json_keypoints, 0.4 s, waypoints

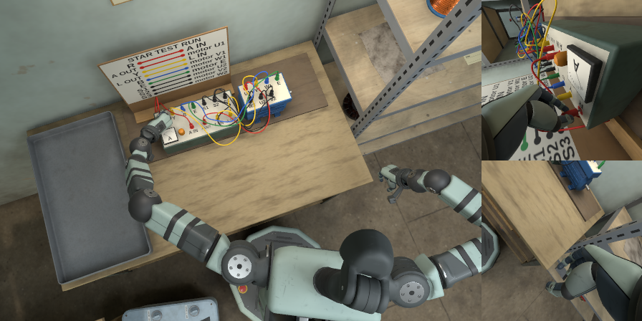R 383 -257 972, -28 -17 -94, 81 49 -33, 17, tips 13 18 104, 13 60 105, 5 36 63, -8 34 56. L 554 566 941, 65 39 -65, -54 84 -4, 1, tips 13 -30 105, 14 -50 106, 5 -38 53, -8 -36 47. Base. Camera 96 211 2268, 24 3 -97, 11 -99 0
{"right": {"points": [416.7, -236.9, 1085.0, 367.6, -266.0, 977.8, 397.7, -247.6, 965.5], "thumb": [12.6, 18.4, 104.4], "index": [12.6, 60.4, 105.1], "middle": [5.0, 36.3, 62.8], "ring": [-8.3, 33.6, 55.5]}, "left": {"points": [475.9, 519.3, 1019.5, 548.3, 574.7, 940.8, 559.5, 557.4, 941.6], "thumb": [12.7, -30.4, 104.6], "index": [13.9, -49.6, 106.0], "middle": [5.4, -37.6, 52.8], "ring": [-8.4, -35.9, 46.6]}, "base": [0.0, 0.0, 0.000]}

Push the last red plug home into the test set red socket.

{"right": {"points": [416.7, -236.0, 1084.9, 367.8, -265.6, 977.8, 398.0, -247.2, 965.5], "thumb": [12.7, 18.3, 104.4], "index": [12.5, 60.4, 105.1], "middle": [5.7, 36.3, 63.2], "ring": [-8.3, 33.4, 55.6]}, "left": {"points": [484.6, 523.0, 1036.5, 554.1, 577.8, 954.7, 566.1, 558.2, 955.0], "thumb": [12.6, -29.3, 104.3], "index": [13.6, -51.6, 106.3], "middle": [5.4, -37.7, 52.8], "ring": [-8.4, -35.9, 46.5]}, "base": [0.3, -0.1, 0.000]}
